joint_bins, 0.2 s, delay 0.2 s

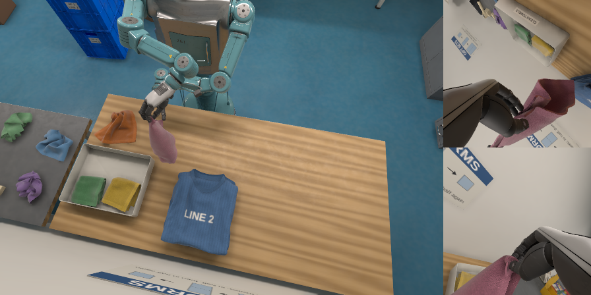R joints 115 -13 -96 56 42 -105 94, 623 1 1222, 43 -32 -85, 68 -51 53, 2, tips 14 42 122, 19 59 125, 4 60 125. L joints 64 -4 -90 87 -34 -96 -2, 544 -40 1048, 75 66 5, -66 75 0, 18, tips 15 -30 124, 21 -63 125, 4 -63 125. Torso joints 327. Base. Camera 980 336 1982, -36 -8 -93, -20 98 -1

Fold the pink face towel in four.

128 128 128 128 128 128 128 0 128 128 128 128 128 128 128 128 128 128 129 128 129 128 128 128 46 128 128 128 128 128 128 128 128 128 128 128 128 128
